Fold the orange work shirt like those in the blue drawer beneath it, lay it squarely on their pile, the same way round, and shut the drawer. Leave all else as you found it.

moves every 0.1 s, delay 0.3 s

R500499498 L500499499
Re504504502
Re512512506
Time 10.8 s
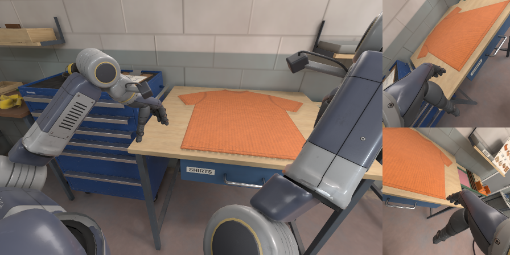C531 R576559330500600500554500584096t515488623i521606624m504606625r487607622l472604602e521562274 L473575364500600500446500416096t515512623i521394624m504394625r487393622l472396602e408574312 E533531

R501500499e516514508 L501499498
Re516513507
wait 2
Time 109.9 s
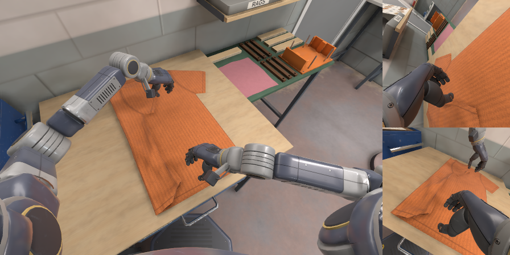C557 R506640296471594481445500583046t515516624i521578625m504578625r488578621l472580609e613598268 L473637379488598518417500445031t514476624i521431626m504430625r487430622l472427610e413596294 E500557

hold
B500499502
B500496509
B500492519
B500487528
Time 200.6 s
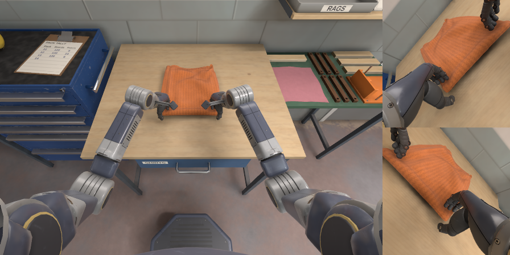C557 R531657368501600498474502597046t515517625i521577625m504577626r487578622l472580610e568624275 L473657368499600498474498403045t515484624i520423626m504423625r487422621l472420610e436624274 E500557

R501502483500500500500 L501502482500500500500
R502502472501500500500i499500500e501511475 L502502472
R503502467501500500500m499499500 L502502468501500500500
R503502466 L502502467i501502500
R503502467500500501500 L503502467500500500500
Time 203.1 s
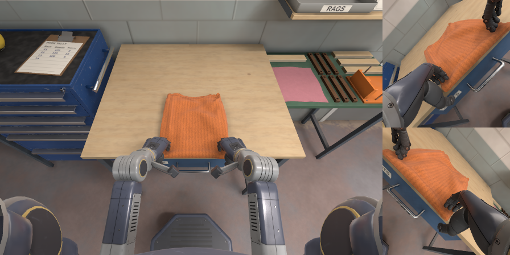C557 R535658316498600507474493596046t515517625i521577625m504577625r487578622l472580610e542625212 L477658316502600507474507404046t515484624i521423625m504422625r487422621l472420610e464626213 E500557

Rm499499500 Li500502499
Ri500499500
hold
R501498498500500500500 L500499498500501500500
R501487498m500499500e497500501 L500490498
R500477498502501501500t500502500m501499500r500495500l500496500e497500501 L500480498502500500500i500501500
R501473498508503502500t500507499i500497500m501499500r500494500l500494500 L498473499505499499500i500500501
R501474497512505502500t500502500i500499500r500496500l500497500 L496471497507499498500i500499501
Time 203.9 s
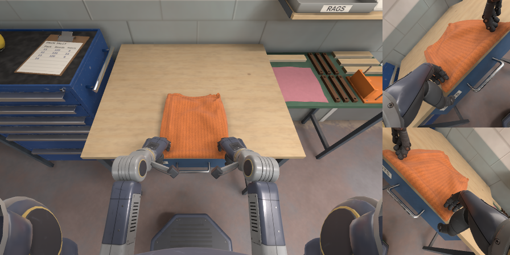C557 R535657315498600507474492596046t515517625i521577625m503577625r487578622l472580610e542625212 L477657316502600507474507404045t515484624i521424625m504423625r487422621l472420610e464626212 E500557

R503477495514506503500t501510498i500494499m500497499r500496500l500496500e493483473 L492471495508498498500
R504481494514505503500t500499500i501500500m499500500r500499500l500499500e496481470 L489473495509498498500i500499500
R505486494512505502500t500507499i500496500m500498500r500501500l501500500e500480472 L488476495509499498500
R505491496510504502500t499496501i500501501 L489482496507499498500
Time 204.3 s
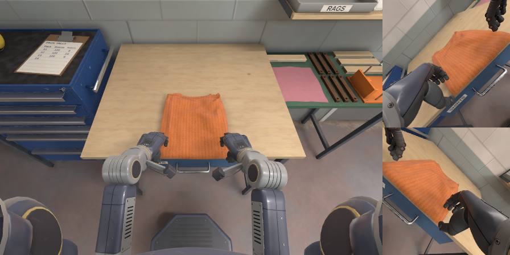C557 R535645315496598521480479596040t515521624i521575625m504576625r487573622l472576610e539622207 L475646315504599515475516404045t515484624i521424625m504423625r487422621l472420610e464625211 E500557

R502496498506502501500l500501500 L494491498504499499500
Rt500496501i500501500
R500500500
hold
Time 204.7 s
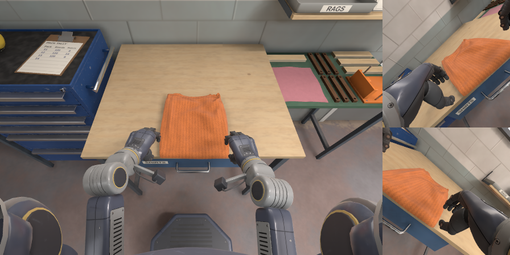C557 R537640314495593537487463592035t515524624i521572626m504574625r487573622l473575610e539615196 L471636314506596527478527406045t515484624i521423625m504423625r487422621l472420610e467621205 E500557

L500500500
hold
B497502500
B489506500
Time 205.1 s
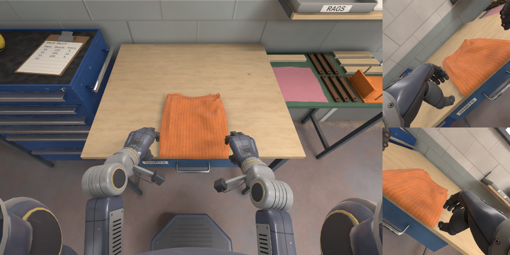C557 R537640314495593537487462592037t515521625i521573625m504573625r487573622l472575610e538614195 L470636314506596527478528406045t515484624i521423625m504423625r487422621l472420610e467621204 E500557

B479511500
R498498496 B469515500
B460519500
B453523500
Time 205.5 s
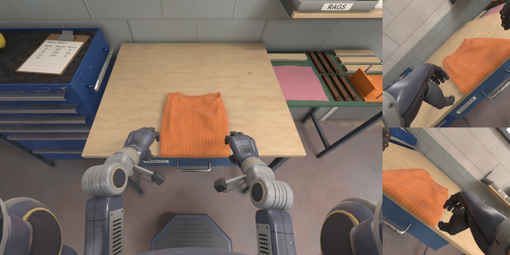C557 R536640313495593537487463592037t515521625i521573625m504573625r487573622l472575610e538614194 L470636314506596527478527406045t515484624i521423625m504423625r487422621l472420610e467621204 E500557

B449527499
B445529499
B443529500
B442529500
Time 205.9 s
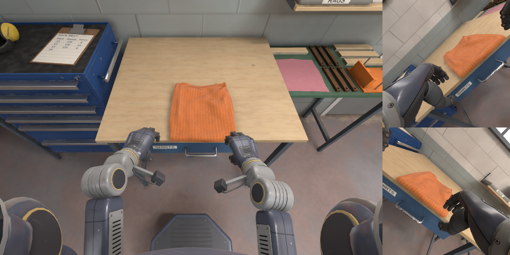C557 R537640313495593537487462592037t515521625i521573625m504573625r487573622l472575610e540613197 L470636314506596527478528406045t515484624i521423625m504423625r487422621l472420610e468620207 E500557

B444528499
B447527499
B451525500
B457522500
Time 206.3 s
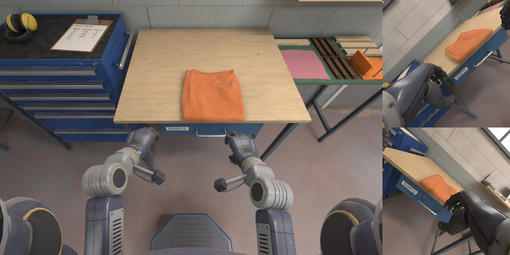C557 R537640314495593537487462592037t515521625i521573625m504573625r487573622l472575610e540614198 L471636314506596527478528406045t515484624i521423625m504423625r487422621l472420610e469621208 E500557

B465518500
B474513500
B484508500
B493503500
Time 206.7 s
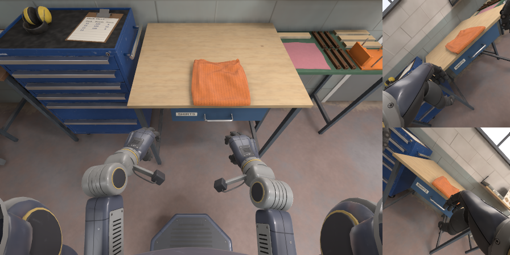C556 R537640314495592538487462592037t515521625i521573625m504573625r487573622l472575610e540614198 L471636315506596527478528407045t515484624i521423625m504423625r487422621l472420610e468621208 E500557

hold
hold
hold
hold
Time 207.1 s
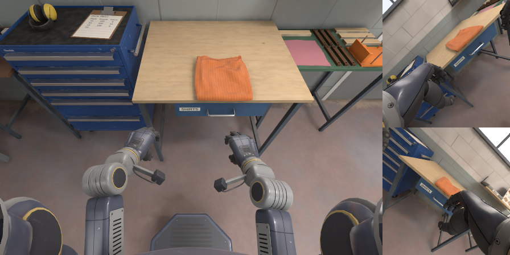C556 R537640314495592538487462592037t515521625i521573625m504573625r487573622l472575610e539614196 L471636315506596527478528407045t515484624i521423625m504423625r487422621l472420610e467621206 E500557

hold
R500505510503501500500m500499500
R502512524506502501500t500501500m500501500r500499500l500499500
R502517531508502501500i500499500m500499500
